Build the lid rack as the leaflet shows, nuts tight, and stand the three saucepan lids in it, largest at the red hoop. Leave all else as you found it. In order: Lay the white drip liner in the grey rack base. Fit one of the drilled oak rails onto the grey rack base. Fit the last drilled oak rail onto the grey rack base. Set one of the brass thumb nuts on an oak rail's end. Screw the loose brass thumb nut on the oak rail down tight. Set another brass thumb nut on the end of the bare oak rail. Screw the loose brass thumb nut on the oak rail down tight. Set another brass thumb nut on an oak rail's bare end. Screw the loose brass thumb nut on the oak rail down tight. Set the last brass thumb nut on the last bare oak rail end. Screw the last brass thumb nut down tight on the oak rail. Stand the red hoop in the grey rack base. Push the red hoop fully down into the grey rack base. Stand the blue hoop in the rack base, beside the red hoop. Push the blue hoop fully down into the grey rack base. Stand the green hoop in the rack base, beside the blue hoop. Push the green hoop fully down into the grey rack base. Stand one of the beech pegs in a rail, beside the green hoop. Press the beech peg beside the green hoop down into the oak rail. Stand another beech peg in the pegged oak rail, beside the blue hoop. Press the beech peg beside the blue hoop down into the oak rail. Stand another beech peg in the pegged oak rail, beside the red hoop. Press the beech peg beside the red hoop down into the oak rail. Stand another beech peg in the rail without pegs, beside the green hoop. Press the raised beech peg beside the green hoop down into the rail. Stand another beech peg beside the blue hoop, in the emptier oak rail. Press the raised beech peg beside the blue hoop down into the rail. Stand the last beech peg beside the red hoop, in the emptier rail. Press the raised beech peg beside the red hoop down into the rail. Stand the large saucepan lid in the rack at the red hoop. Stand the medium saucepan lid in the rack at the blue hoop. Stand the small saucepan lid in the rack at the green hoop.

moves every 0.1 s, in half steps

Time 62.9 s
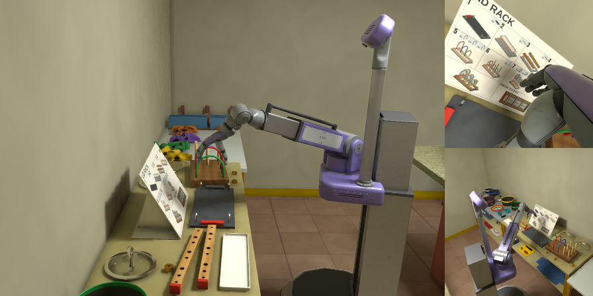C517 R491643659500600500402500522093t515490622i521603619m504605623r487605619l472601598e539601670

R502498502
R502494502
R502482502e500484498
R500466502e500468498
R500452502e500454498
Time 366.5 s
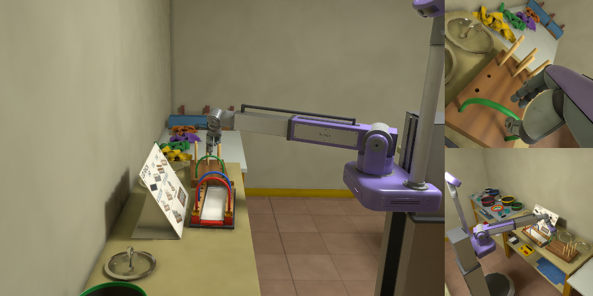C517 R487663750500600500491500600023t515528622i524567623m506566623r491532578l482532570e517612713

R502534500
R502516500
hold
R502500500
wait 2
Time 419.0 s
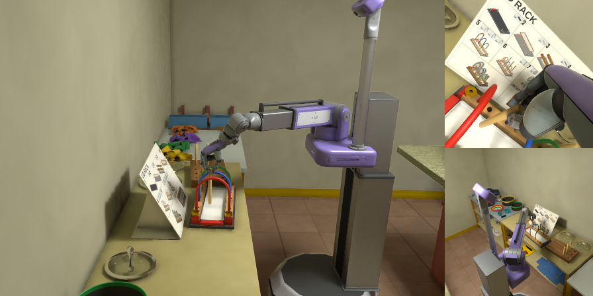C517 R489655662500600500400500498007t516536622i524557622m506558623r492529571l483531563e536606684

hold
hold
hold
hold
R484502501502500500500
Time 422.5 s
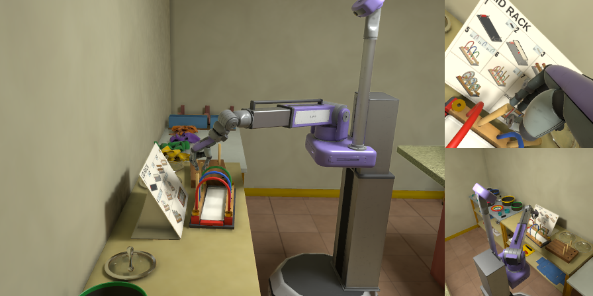C517 R479652662500600500400500499012t515533622i524559622m506560623r492529572l483531563e527603683

R515510509r500501503l500500504
R506514506t500499500r500501503l500501503
R502518502i500500501
R502522502i500499500r500501502l500501502
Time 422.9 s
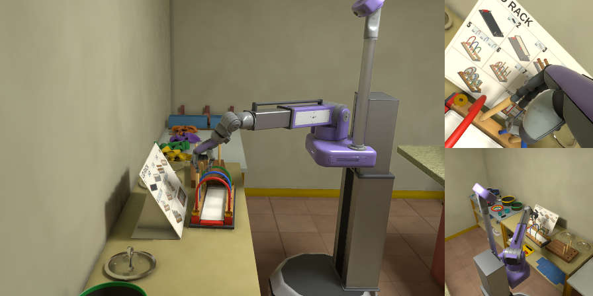C517 R481654663500600500400500499024t515528622i524567623m506567623r492531577l482531568e529606684

R502526502l500501502
R500532502l500501502
R500536502
R500538502i500504501
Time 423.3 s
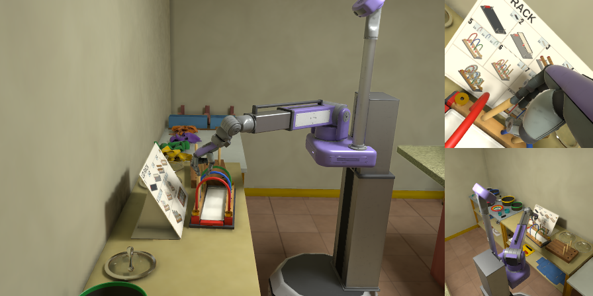C517 R481658663499600500400499499021t515528622i523563622m506567623r492531578l482532570e529610684

R500538502i501505501l500500501
R500536502i501505501
R500528502i501505501
Ri501505501
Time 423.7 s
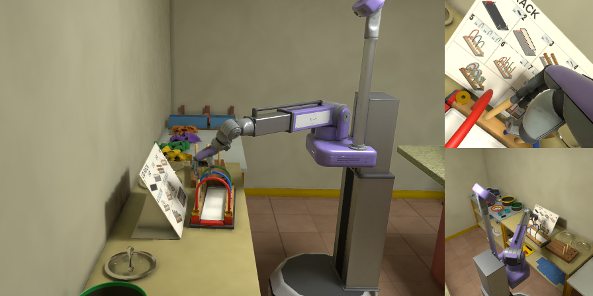C517 R481661663498600499400498499022t515528622i524565623m506567623r492531578l482532570e529613684

Ri501505501
Ri501506501
hold
R500514502
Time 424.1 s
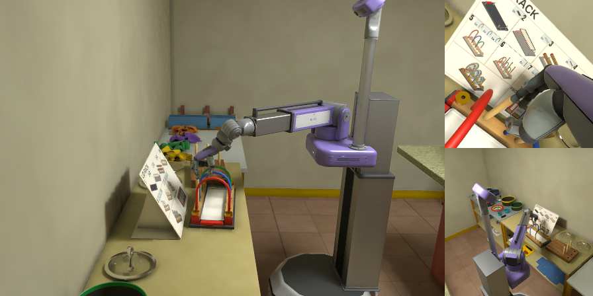C517 R481661663497600499400497499024t515528622i524568623m506567623r492531578l482532570e529613684

R500492502
R501472514502498494500
R505450538502494496500i500499500
R511452575500488498500i499497500
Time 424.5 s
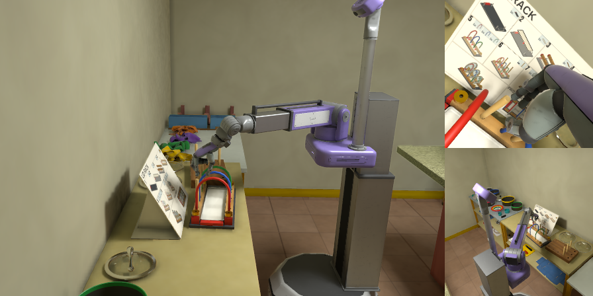C517 R482657666500600500400500497025t515528622i524570624m506567623r492531578l482532570e529608687

R516474609500482498500i499496499
R517496633500478500500
R518502641500478500500
R520502641500478500500
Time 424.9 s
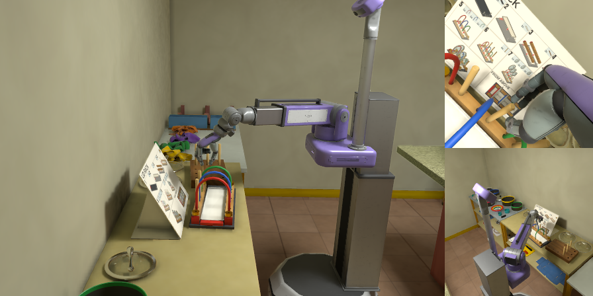C517 R485654690500600500401500483023t515528622i523566623m506567623r492531578l482532570e533606712

R520502641500478500500
R520504639500478500500
R520504641502478500500
R520502639502478500500
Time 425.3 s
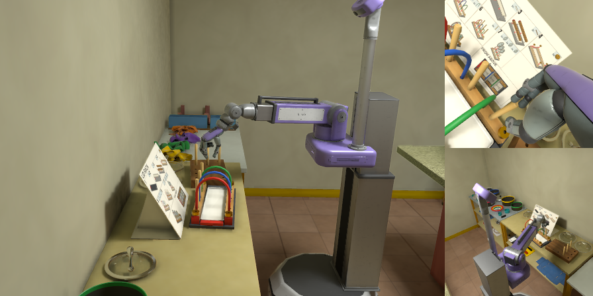C517 R488655717500600500405500468023t515528622i523566623m506567623r492531578l482532570e537607739

R518502641502476500500
R518502641500476500500
R518504643500478500500
R520504641502478498500
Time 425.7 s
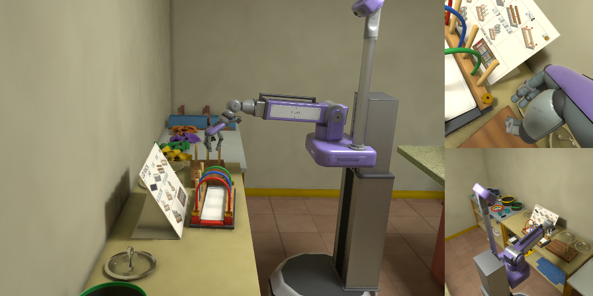C517 R492656745500600499411499454023t515528622i523566623m506567623r492531578l482532570e540608765

R520504639502478500500
R520502641502476500500
R520502641502476500500
R518502639502478498500
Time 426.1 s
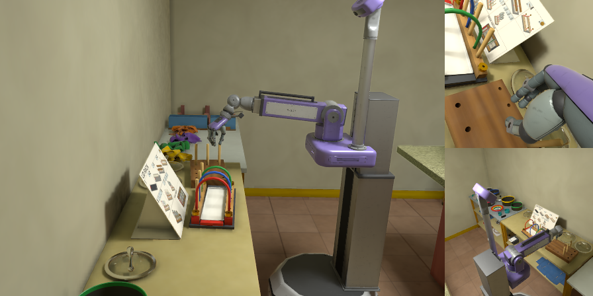C517 R496657773499600500420499440023t515528622i523566623m506567623r492531578l482532570e541608790

R518504637502478498500
R514504621502480500500
R512502593502484500500
R508502560502490498500
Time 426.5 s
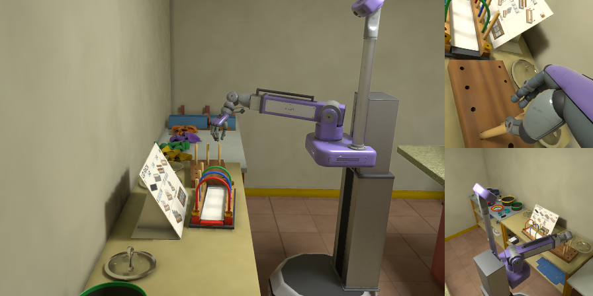C517 R499657797499600500429499430023t515528622i523566623m506567623r492531578l482532570e540609811

R504500528
hold
R502498498500500500500
hold
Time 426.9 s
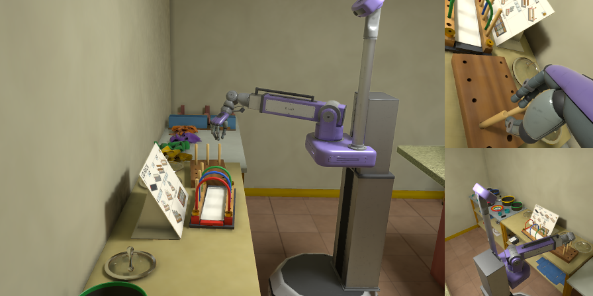C517 R499657800500600500430500428023t515528622i523566623m506567623r492531578l482532570e539609814

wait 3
R500500500
R500502500
hold
hold
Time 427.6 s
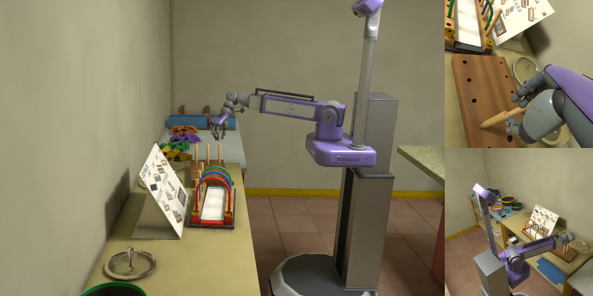C517 R499658800500600500430500428023t515528622i523566623m506567623r492531578l482532570e539609814

R502498500
hold
R502502500
R502524500
R504548500
R504554500
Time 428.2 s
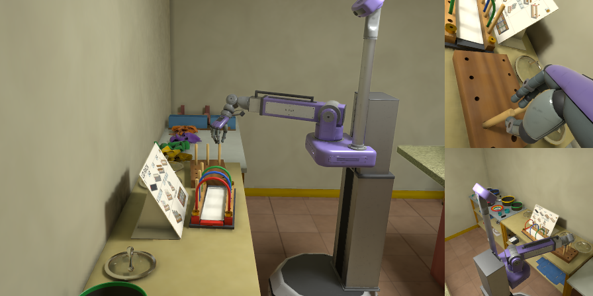C517 R499664800500600500430500428023t515528622i523566623m506567623r492531578l482532570e540613814

R502546502
R500526502
hold
hold
R502498500
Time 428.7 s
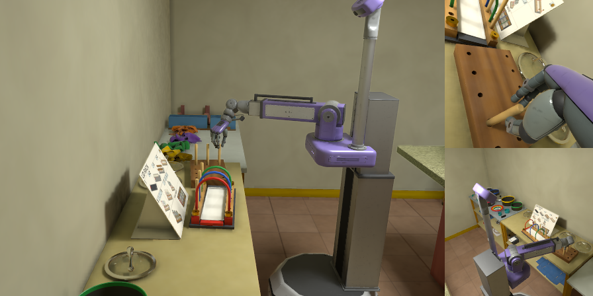C517 R499669800500600500430500428023t515528622i523566623m506567623r492531578l482532570e540618814

hold
Rt500504500i500498500m500496500
Rt500506500i500496500m500495500
Rm500495500
Rt500505500i500496500m500495500
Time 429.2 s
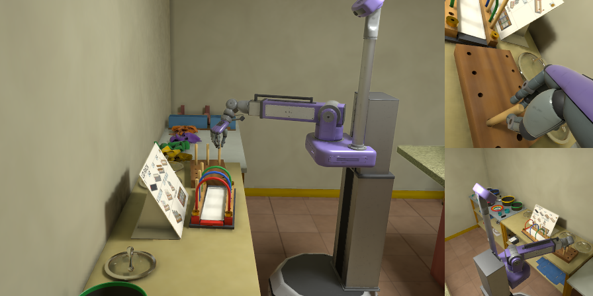C517 R499669800500600500430500428013t515534622i523563623m506562623r492531578l482532570e540618814

Rt500504500i500496500m500496500
hold
Rt500502499i500501500m500498499
Rt500507497i500499500m500496498r500499497l501500499
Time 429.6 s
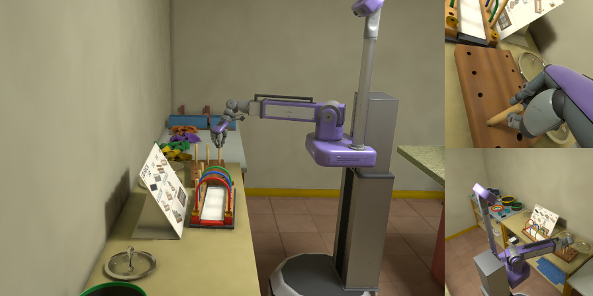C517 R499669800500600500430500428009t515536623i524560622m506560623r492531578l482532570e540618814

Rt500509497i499498500m500495498r500499496l502499496
Ri499496499m500494498r500499496
R502486500t500509497r500499496l502499496
R502464500t500509496i500496499m500493497r500499496l501499496
